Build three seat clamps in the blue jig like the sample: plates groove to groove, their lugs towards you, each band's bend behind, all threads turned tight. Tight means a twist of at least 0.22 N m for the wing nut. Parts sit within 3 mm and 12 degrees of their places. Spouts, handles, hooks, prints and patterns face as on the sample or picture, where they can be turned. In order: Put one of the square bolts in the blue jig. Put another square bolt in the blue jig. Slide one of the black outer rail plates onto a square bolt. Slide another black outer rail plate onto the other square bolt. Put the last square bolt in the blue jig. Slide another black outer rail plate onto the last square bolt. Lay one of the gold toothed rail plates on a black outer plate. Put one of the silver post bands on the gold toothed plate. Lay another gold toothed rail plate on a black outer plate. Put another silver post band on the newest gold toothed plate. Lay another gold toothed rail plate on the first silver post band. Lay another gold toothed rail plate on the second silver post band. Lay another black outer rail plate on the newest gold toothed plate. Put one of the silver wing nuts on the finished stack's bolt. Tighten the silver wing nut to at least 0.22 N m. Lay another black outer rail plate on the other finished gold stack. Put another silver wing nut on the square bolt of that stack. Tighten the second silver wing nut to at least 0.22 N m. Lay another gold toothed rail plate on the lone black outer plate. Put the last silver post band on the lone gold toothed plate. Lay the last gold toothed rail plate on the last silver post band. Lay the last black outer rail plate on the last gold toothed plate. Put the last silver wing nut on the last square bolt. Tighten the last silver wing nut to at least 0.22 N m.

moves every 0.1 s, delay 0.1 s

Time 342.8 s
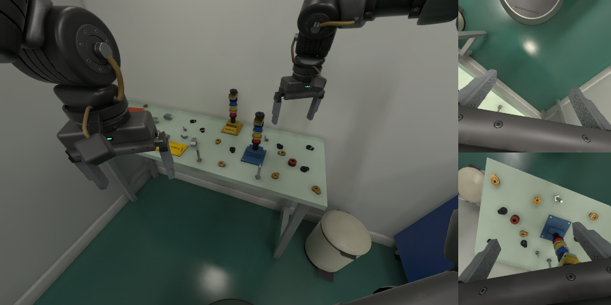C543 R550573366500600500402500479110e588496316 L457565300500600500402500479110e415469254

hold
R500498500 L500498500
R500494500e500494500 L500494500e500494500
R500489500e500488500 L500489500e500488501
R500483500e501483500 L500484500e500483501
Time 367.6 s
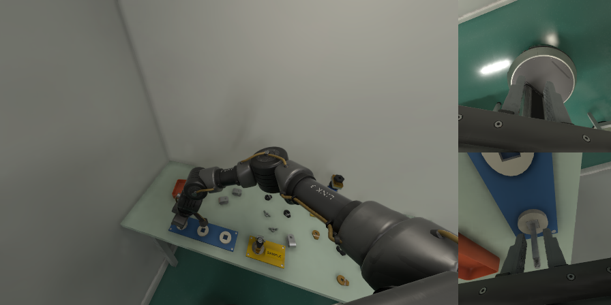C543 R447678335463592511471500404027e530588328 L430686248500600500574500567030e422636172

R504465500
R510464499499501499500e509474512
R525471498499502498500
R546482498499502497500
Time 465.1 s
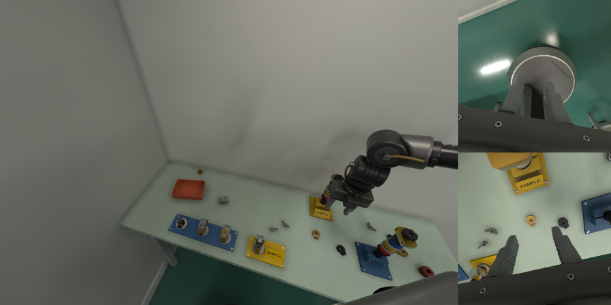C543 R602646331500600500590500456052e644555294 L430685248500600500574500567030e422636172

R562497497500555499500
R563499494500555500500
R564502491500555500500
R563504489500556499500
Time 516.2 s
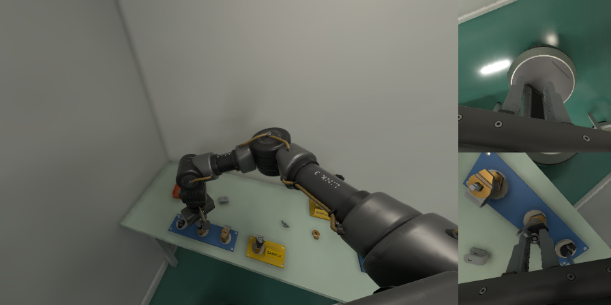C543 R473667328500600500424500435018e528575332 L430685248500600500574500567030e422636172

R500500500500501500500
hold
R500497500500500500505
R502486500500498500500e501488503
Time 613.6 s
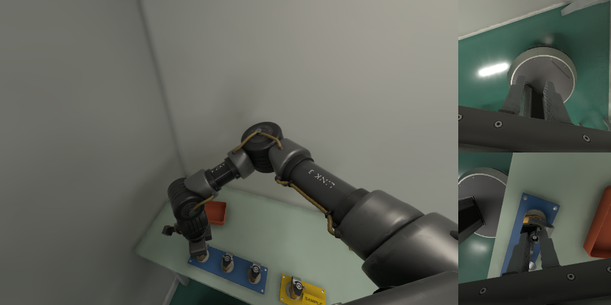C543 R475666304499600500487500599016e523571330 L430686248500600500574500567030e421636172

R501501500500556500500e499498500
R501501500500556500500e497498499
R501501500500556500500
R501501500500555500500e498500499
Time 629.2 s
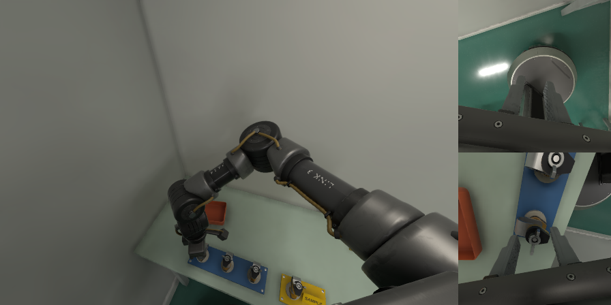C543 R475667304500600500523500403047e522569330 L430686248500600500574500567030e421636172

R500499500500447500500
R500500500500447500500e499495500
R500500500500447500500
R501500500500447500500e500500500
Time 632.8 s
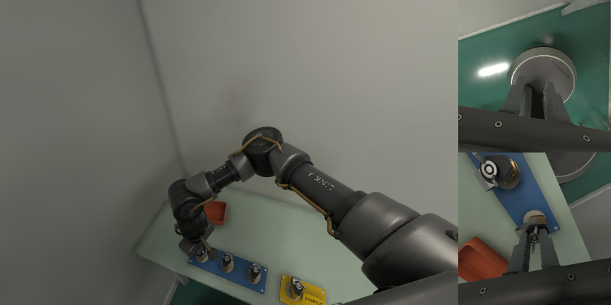C543 R475668304500600500435500424016e523573330 L430686248500600500574500567030e421636172

hold
hold
hold
R500500500501496500531
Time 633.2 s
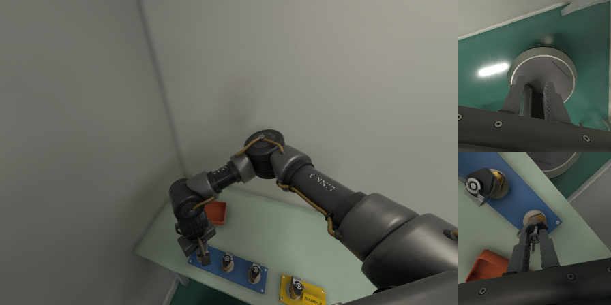C543 R475668304500600499423499436016e525575330 L430686248500600500574500567030e421636172

R500499500501489500500
R500500500500471500500
R500500500500452500500e494487500
R500500500500443500500
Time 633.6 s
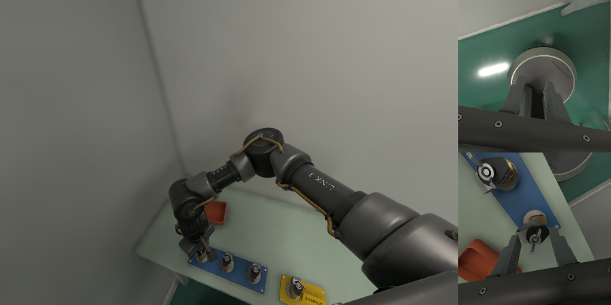C543 R475668304500600500447500415047e524574330 L430686248500600500574500567030e421636172

R500500500500441500500
R500500499500441500500e490484498
R500499500500441500500
R500499500500443500500e496493499
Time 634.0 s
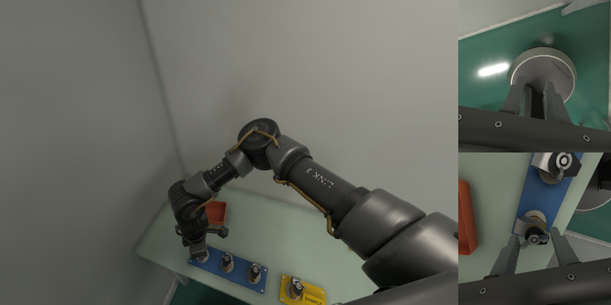C543 R475667304500600500533500405047e521567330 L430686248500600500574500567030e421636172

R500500500500442500500
R501500501500442500500e501503500
R500500500500441500500
R500500500500442500500e500501500
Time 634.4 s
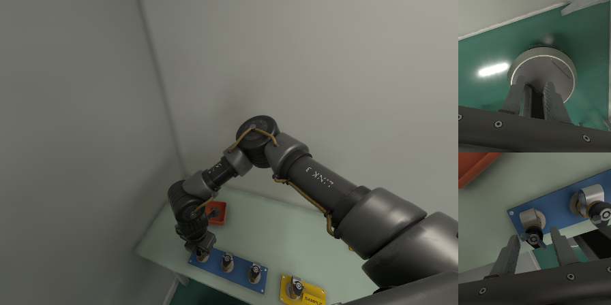C543 R475668304500600500594500465047e520565330 L430686248500600500574500567030e421636172

R500500500500442500500
R500500500500443500500e502500501
R500499500500441500500
R500500500500441500500e503503501
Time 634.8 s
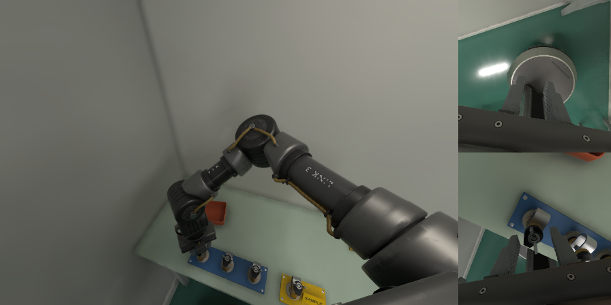C543 R475667304500600500586500550047e519565330 L430686248500600500574500567030e421636172

R500500500500442501500
R501500500500442500500e502501501
R500499500500441500500e500500500
R500500500500442500500e500500500
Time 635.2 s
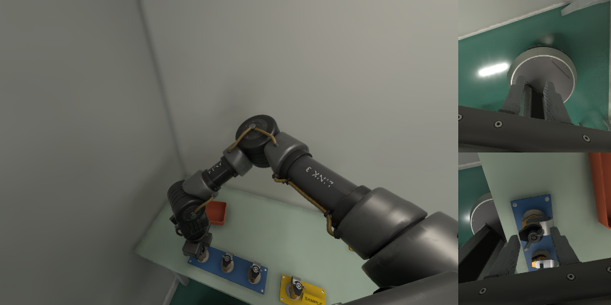C543 R475667304500600500515500599047e519565330 L430686248500600500574500567030e421636172

R500500500500442500500e500499500
R500500500500441500500e500501500
R500500500500441500500e500500500
R500500500500442500500e500500500
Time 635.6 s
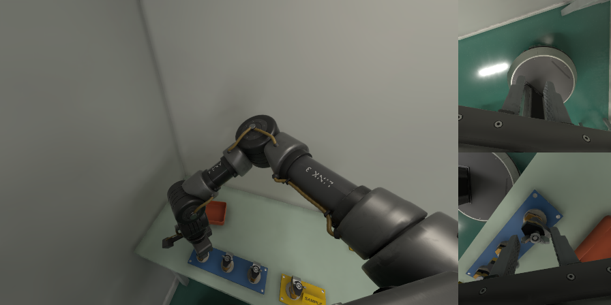C543 R475667304500600500433500574047e519565330 L430686248500600500574500567030e421636172

R500499500500441500500
R500500500500442500500
R500500500500446500460
R500500500500466500460
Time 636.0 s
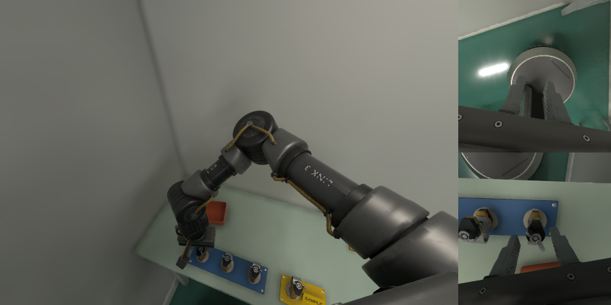C543 R475667304500600500400500496047e518562329 L430686248500600500574500567030e420636172

R500500499500488500460
R501500500500499500460
R500500500500500500472
hold
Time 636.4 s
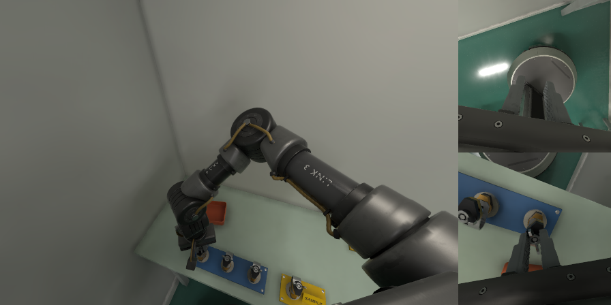C543 R475667304500600500403500476016e517560329 L430686248500600500574500567030e420636172

R500500500500505500500
R500500500500525500500
R500500500500545500500
R501500500500555500500
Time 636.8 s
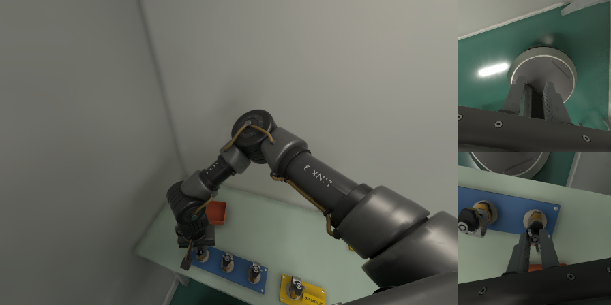C543 R475667304500600500400500501016e517561329 L430686248500600500574500567030e421636172

R501500500500557500500
R501500500500557500500
R500501500500558500500
R500501500500556500500
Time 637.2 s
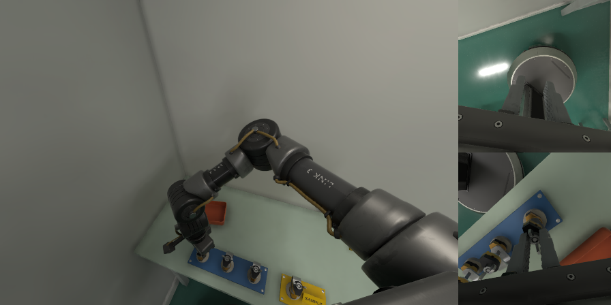C543 R475667304500600500436500577016e521568330 L430686248500600500574500567030e420636172

R500501500500556500500
R500501500500557500500e503506500
R500501500500557500500e501501500
R501500500500557500500e500500500
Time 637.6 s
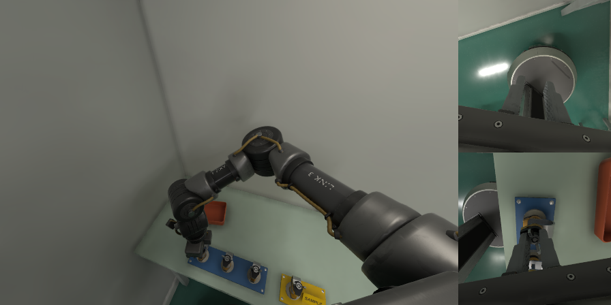C543 R475668304500600500517500599016e523573330 L430686248500600500574500567030e420636172

R501500500501557500500e500500500
R500500500500557500500e499499500
R500501500500557500500e499499500
R500501500500557500500
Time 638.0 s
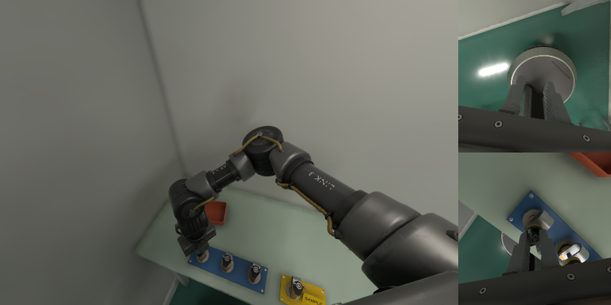C543 R475667304500600500591501542016e523573330 L430685248500600500574500567030e420636172

R501500500500557499500e498500499
R501500500500558499500e497497499
R501500500500557500500e499497500
R500500500500557500500
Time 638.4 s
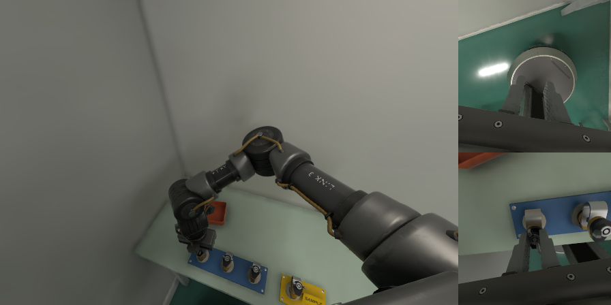C543 R475668304500600500595500468016e524573330 L430686248500600500574500567030e421636172

R500500500500557499500e498500499
R500500500500557500500e498500499
R500500500500557500500e499498500
R500500500500557500500e500500500
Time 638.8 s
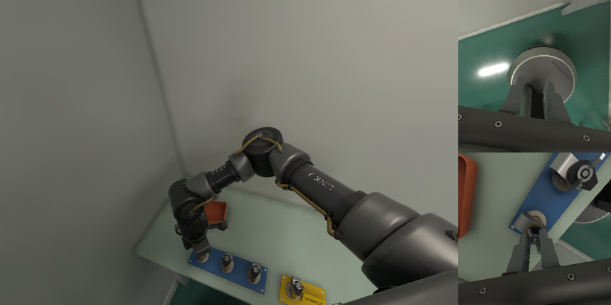C543 R475668304500600500537500407016e524574330 L430686248500600500574500567030e420636172

R500500500500557500500e500500500
R500500500500558500500e500500500
R501500500500555500500
R500500500500545500500
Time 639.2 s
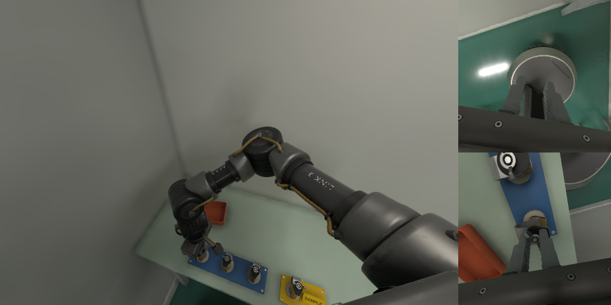C543 R475668304500600500454500411016e523573330 L430686248500600500574500567030e420636172

R500500500500533500500
R501500501500518500500
hold
hold
